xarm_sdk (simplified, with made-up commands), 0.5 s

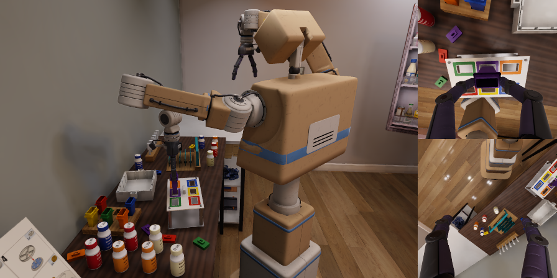R 380 -136 513, 2 0 -100, 0 100 0, 126, tips 0 -74 146, 0 74 147. L 298 336 175, 0 0 -100, 85 -53 0, 41, tips 0 29 146, 0 -29 146. Base. Camera -544 837 683, 73 -59 -35, -63 -78 -1
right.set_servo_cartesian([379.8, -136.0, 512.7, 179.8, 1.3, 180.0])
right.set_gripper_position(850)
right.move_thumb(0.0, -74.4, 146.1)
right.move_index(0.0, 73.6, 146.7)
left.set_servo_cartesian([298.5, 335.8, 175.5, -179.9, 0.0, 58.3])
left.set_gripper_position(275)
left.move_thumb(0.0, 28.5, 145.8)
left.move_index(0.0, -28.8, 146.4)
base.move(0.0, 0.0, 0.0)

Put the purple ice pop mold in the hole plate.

right.set_servo_cartesian([380.0, -135.8, 512.5, 179.8, 1.3, 180.0])
left.set_servo_cartesian([299.4, 335.4, 132.7, -179.0, 0.3, 58.3])
left.set_gripper_position(174)
left.move_thumb(0.0, 15.3, 142.4)
left.move_index(0.0, -8.5, 140.9)
